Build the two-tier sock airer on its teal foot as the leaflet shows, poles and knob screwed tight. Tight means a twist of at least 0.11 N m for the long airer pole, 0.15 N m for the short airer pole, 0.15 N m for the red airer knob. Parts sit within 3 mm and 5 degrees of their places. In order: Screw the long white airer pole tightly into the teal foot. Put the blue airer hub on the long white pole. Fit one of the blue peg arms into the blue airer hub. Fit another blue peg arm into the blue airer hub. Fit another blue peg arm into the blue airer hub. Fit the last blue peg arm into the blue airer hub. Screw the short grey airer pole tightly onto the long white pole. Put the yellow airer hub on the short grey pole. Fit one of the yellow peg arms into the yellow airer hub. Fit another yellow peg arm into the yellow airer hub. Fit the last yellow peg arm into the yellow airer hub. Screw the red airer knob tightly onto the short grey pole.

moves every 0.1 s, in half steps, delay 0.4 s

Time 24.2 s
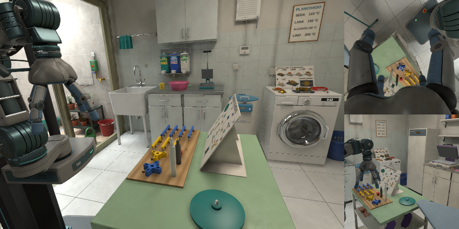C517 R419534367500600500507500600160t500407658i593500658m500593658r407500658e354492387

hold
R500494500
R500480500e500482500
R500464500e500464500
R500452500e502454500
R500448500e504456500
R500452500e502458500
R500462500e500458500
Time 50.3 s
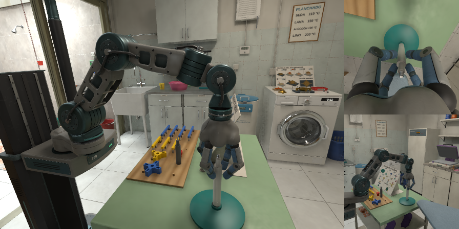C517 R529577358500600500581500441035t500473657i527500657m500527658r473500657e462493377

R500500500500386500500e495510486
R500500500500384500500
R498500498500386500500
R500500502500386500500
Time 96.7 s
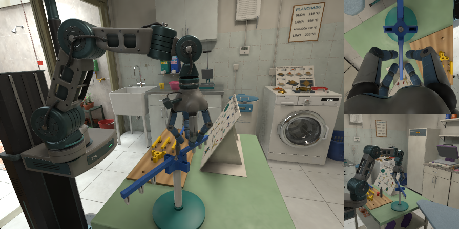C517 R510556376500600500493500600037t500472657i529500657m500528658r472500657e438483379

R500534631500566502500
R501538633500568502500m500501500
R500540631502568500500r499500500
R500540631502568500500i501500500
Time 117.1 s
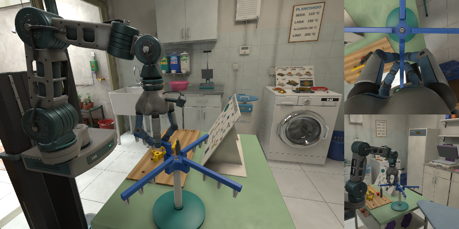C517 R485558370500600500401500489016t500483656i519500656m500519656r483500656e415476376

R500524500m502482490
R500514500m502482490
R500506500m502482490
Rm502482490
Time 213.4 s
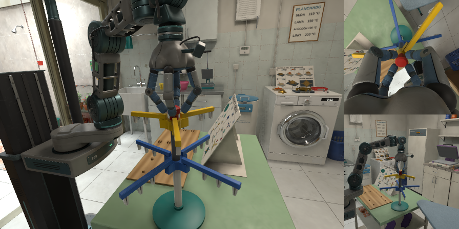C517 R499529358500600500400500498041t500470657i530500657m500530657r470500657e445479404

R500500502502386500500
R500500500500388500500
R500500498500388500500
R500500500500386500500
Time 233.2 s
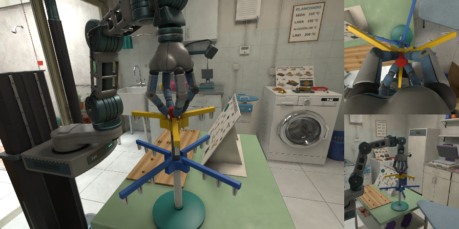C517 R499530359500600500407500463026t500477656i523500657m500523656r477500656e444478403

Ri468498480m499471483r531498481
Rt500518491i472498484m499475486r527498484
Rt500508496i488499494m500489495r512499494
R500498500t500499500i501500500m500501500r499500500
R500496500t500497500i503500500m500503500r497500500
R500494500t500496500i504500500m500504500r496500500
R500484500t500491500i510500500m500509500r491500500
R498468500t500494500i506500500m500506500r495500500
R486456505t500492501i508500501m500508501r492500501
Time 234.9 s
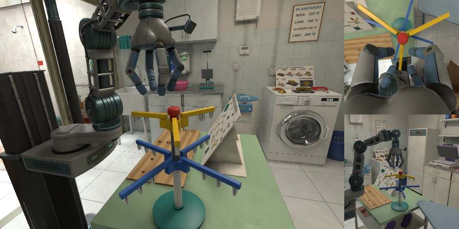C517 R483514367501600500407501463057t500462657i538500658m500538658r462500657e433475412

R454516524i503500500r497500500
R471522513
R484522505
R494514503
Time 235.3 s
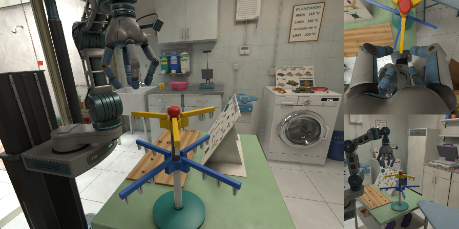C517 R467513375501600500407501463066t500457657i542500658m500543658r457500657e421476424

hold
hold
hold
hold
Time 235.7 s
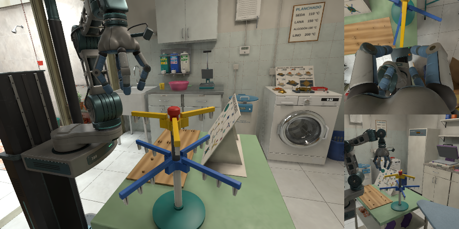C517 R463517377501600500407501463069t500456657i544500658m500544658r456500657e418477428

hold
R500502498
hold
hold
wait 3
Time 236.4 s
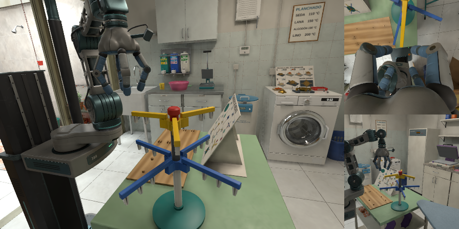C517 R463517377500600500407500463069t500456657i544500658m500544658r456500657e418477428

hold
hold
hold
hold
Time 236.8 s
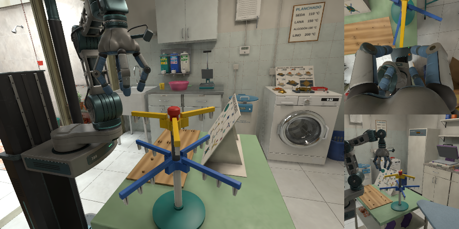C517 R463517377500600500407500463069t500456657i544500658m500544658r456500657e418477428

hold
hold
hold
hold
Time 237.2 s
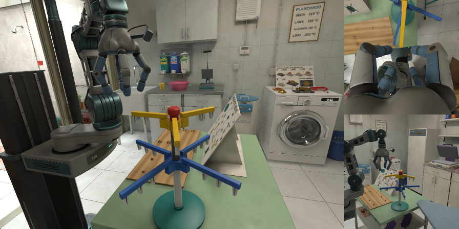C517 R463517377500600500407500463069t500456657i544500658m500544658r456500657e418477428

done
